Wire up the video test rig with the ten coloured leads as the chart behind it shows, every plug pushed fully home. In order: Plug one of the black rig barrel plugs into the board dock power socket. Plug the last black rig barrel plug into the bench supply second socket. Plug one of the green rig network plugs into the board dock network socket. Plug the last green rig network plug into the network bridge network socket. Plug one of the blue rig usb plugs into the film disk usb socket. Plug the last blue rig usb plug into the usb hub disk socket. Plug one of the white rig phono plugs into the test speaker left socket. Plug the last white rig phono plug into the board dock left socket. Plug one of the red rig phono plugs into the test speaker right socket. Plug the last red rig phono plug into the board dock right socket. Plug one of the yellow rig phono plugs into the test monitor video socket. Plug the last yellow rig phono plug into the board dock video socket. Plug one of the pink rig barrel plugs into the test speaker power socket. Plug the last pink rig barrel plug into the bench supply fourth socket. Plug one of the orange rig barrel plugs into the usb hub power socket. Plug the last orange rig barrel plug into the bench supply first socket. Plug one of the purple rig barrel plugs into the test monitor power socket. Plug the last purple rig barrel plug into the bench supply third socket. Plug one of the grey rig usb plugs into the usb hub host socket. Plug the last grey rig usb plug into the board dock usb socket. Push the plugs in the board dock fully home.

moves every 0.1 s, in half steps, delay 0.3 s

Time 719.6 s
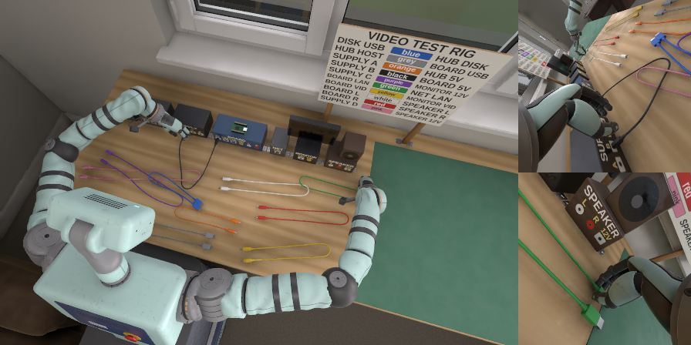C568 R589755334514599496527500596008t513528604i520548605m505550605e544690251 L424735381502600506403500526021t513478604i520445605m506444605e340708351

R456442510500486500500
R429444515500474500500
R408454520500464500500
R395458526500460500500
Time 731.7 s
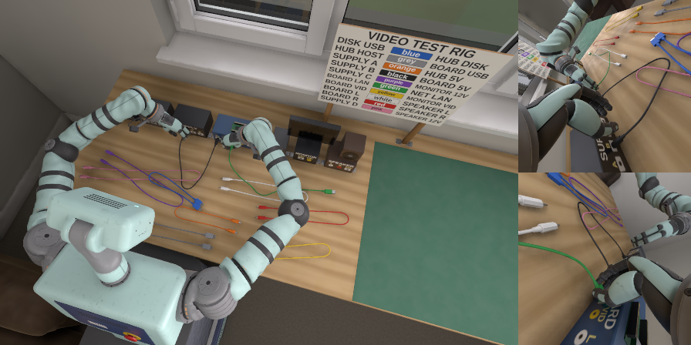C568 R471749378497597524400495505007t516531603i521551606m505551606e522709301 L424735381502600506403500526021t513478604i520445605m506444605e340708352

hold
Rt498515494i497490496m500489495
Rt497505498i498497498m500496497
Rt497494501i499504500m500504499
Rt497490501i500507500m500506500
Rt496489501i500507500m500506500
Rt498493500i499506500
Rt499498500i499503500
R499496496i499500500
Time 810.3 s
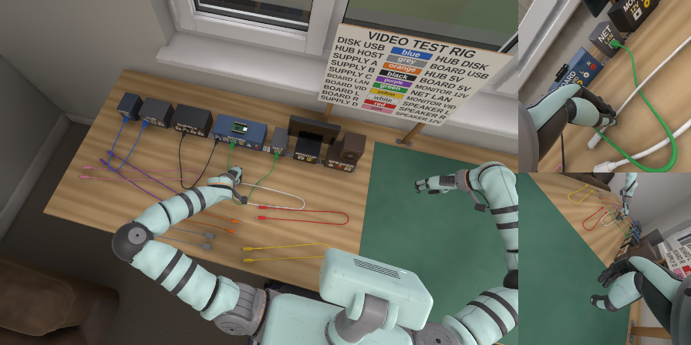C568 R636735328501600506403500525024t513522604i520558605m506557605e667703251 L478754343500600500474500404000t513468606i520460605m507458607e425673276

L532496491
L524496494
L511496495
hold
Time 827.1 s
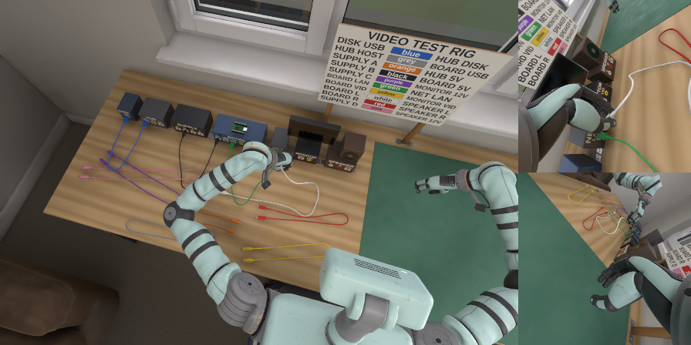C568 R636735328501600506403500525024t513522604i520558605m506557605e667702251 L523734347498600506405500468005t513470605i521454605m505452606e442716305

L605528474504558499500
L589534483504548499500
L568536494503536498500
L539538505502520499500
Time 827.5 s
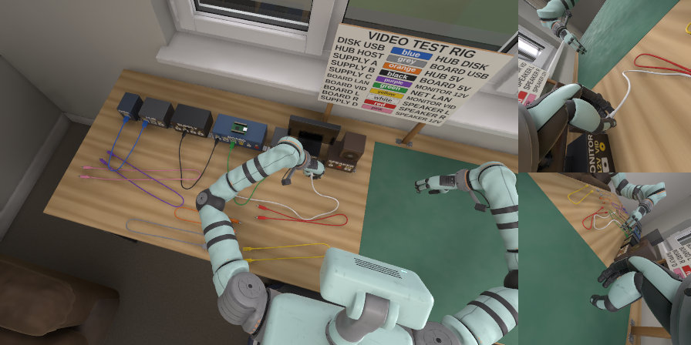C568 R636735328501600506403500525024t513522604i520558605m506557605e668703251 L548739342501600509401500516005t513470605i521454605m505452606e465722314

L514534515502506499500e530528495
L502520511
hold
L497498499
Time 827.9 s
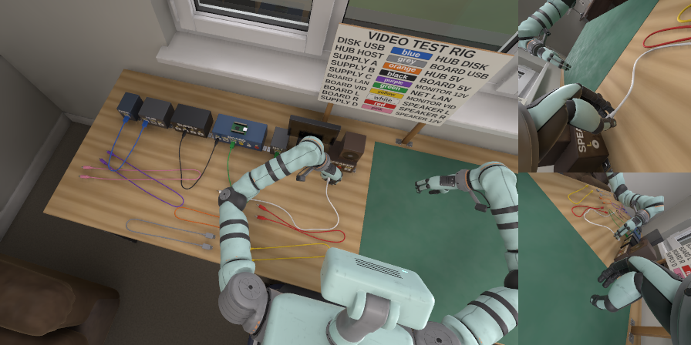C568 R636735328501600506403500525024t513522604i520558605m506557605e668703251 L559748343503599510406500533005t513470605i521454605m505452606e476727315

hold
hold
hold
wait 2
L500500512498500501500
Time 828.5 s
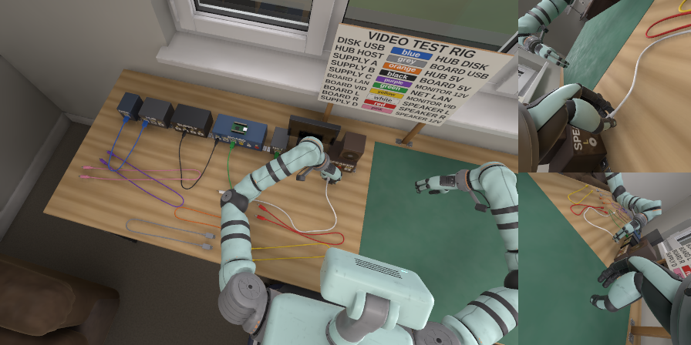C568 R636735328501600506403500525024t513522604i520558605m506557605e668703251 L559749344504599511406500533005t513470605i521454605m505452606e477728315

L505502526496500501500
L508502526
L505500523
L502498518
L502496513
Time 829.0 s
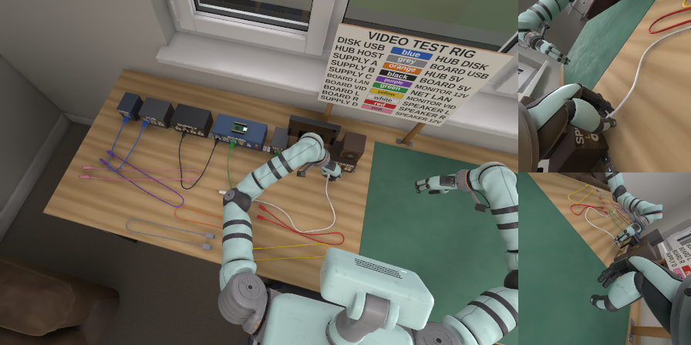C568 R636735328501600506403500525024t513522604i520558605m506557605e668703251 L560749347503600508406501533005t513470605i521454605m505452606e479727315

L499496513
L497496514
L500496514500498500500
L500496514
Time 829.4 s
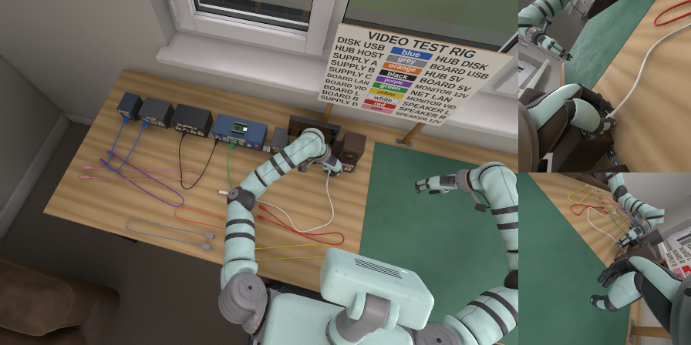C568 R636735328501600506403500525024t513522604i520558605m506557605e668703251 L561750351504600508406501533005t513470605i521454605m505452606e482726316

L497498514
L493498512
L495494508
L499492506t501482493m499513494
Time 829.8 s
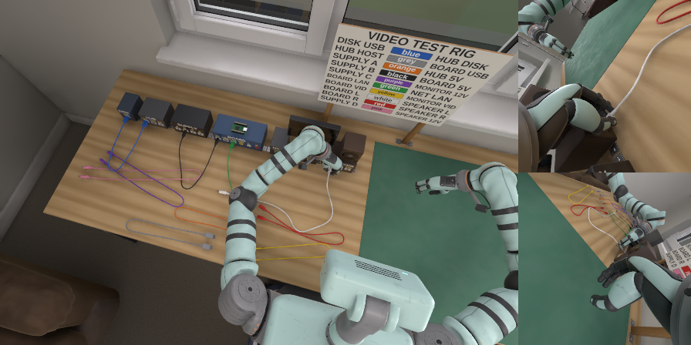C568 R636735328501600506403499525024t513522604i520558605m506557605e667703251 L561749353503600508406501533005t514469604i522453606m505451606e484725317

L502496506
L502498506
L499500506
L495502508
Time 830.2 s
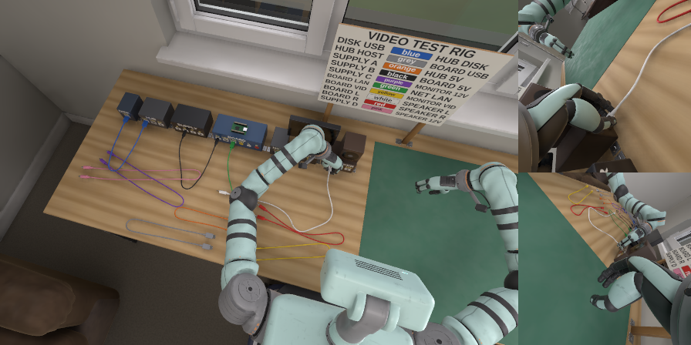C568 R636735328501600506403500525024t513522604i520558605m506557605e667703251 L562749353503600508406501533005t515469604i522452606m505451606e484725317

L495500510
L495496510
L495496503
L493496497
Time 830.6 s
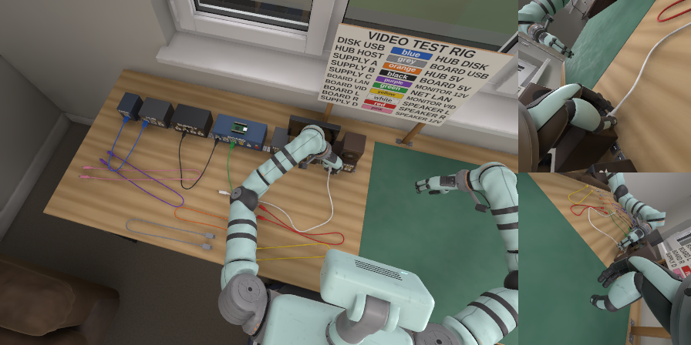C568 R636735328501600506403499525024t513522604i520558605m506557605e667703251 L562750354504600508406501533005t515469604i522452606m505451606e485725317

L495496496
hold
hold
hold
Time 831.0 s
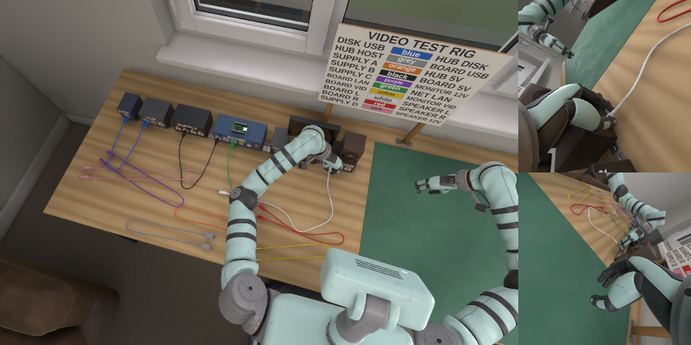C568 R636735328501600506403499525024t513522604i520558605m506557605e667703251 L561750353503600508405501533005t514469604i522452606m505451606e484725317

Lt501485494i497508497m500509496
Lt500495498i499503499m500503498
Lt500501500i500499500m500499500
Lt500501500
Lt500502500i500498500m500499500
L497498499t500502500i500498500m500498500
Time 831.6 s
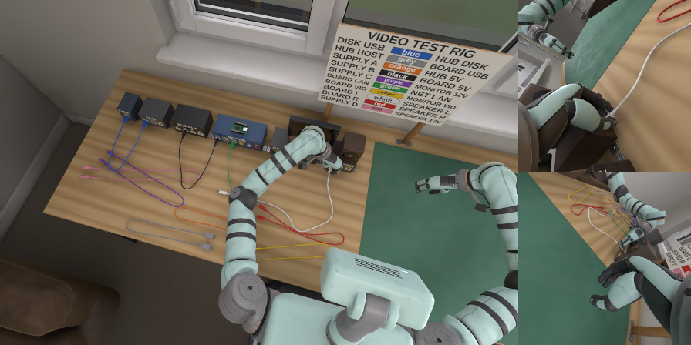C568 R636735328501600506403499525024t513522604i520558605m506557605e668703251 L561750353503600508405501532007t514470604i522451606m505449606e483725317

Lt500505500i500494499m500495499
Lt500506500i500493499m500494499
Lt499505500i499495499m500497499
Li499499500
L498492497i499501500m500501500
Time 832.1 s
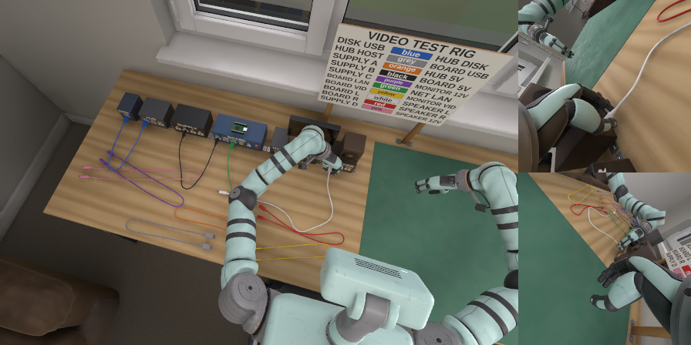C568 R636735328501600506403500525024t513522604i520558605m506557605e668703251 L561750353503600508405501532015t514473605i522447606m505446606e483725317

L497476495i499501500
L498460489
L501448473498496501500
L504446459497492502500
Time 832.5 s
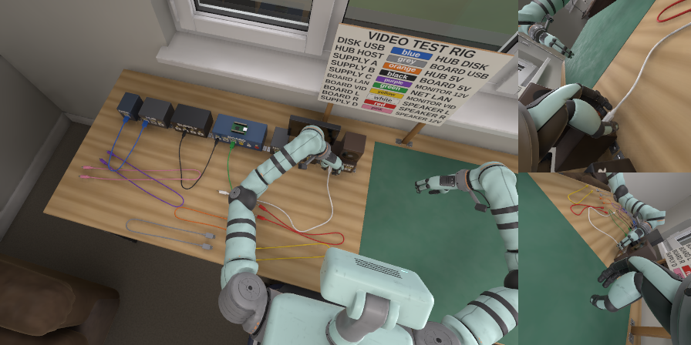C568 R636735328501600506403500525024t513522604i520558605m506557605e668703251 L561749353503600508405500532021t513477605i521444605m505444606e483724317

L504456459496492501500
L504466466496494501500
L502480482
hold
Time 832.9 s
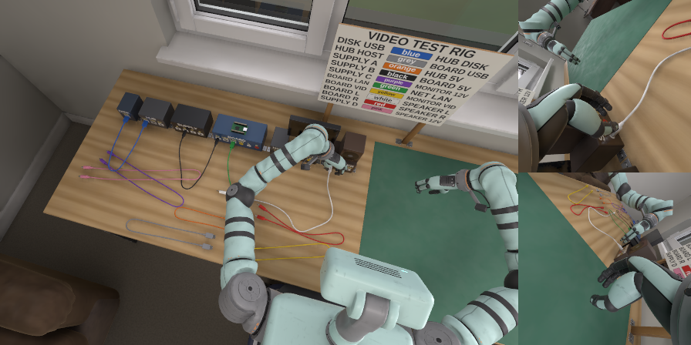C568 R636735328501600506403500525024t513522604i520558605m506557605e668703251 L562738347502600507404500528021t513477605i520444605m505444606e481720318

hold
hold
hold
hold
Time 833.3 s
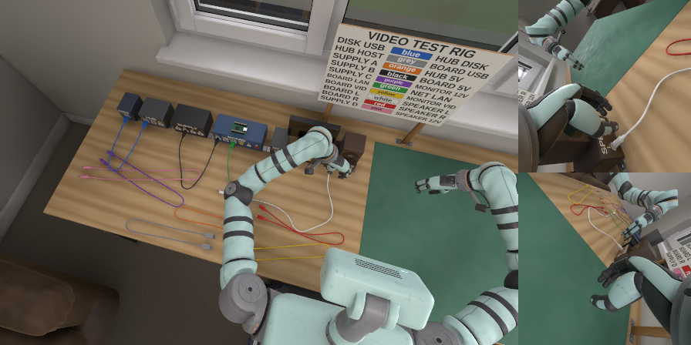C568 R636735328501600506403500525024t513522604i520558605m506557605e668703251 L563735344502600506404500527021t513477605i520444605m505444606e481718318

hold
B500502500
B500510500
B500520499
L490498499 B500530498
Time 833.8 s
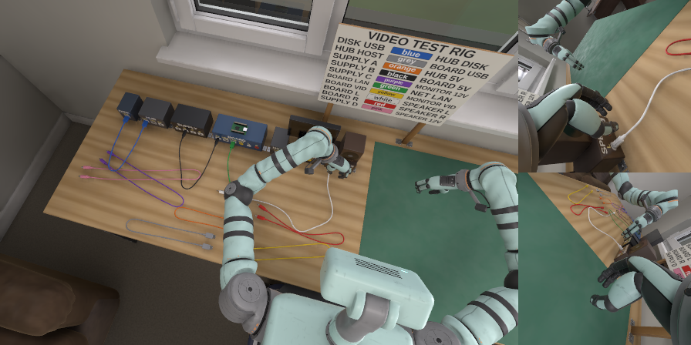C568 R636735328501600506403499525024t513522604i520558605m506557605e667703251 L563735344502600506404500527021t513477605i520444605m505444606e480718318

B499540499
B499549499
B500556498
B500560497
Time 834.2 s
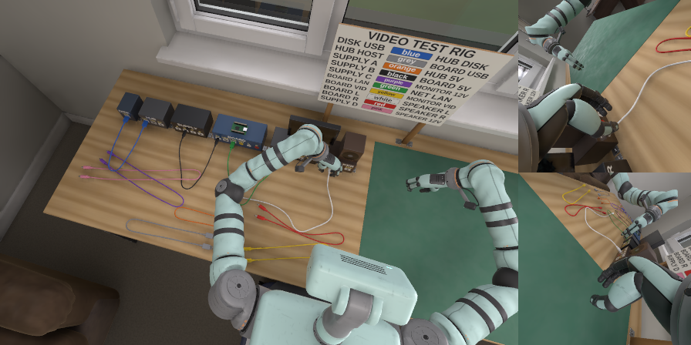C568 R624735331501600506403499525024t513522604i520558605m506557605e655702254 L551736347502600505404500527021t513477605i520444605m505444606e468719322

B499563498
B499565498
B499565498
B499564498
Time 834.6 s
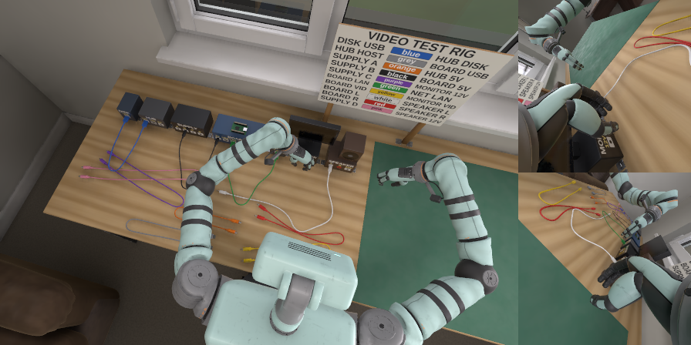C568 R599735337501600506403499526024t513522604i520558605m506557605e630703259 L526736353502600505404500528021t513477605i520444605m505444606e443718328

B500560498
B500553498
B500547498
B500538499
